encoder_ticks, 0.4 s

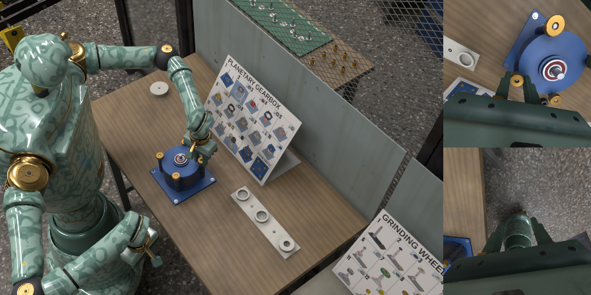R joints 71 76 -68 126 120 -111 -66, 369 -342 174, 1 1 -100, -50 -87 -1, 55. L joints 89 20 -93 87 115 -100 156, 496 66 127, 0 -1 -100, -85 53 0, 26. Torso joints 351. Base. Camera 639 -918 1511, -4 60 -80, 100 7 0
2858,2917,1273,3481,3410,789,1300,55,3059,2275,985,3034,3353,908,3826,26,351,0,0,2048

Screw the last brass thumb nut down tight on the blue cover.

2861,2917,1273,3482,3413,786,1302,55,3015,2278,1045,3036,3340,844,3436,14,350,0,0,2048
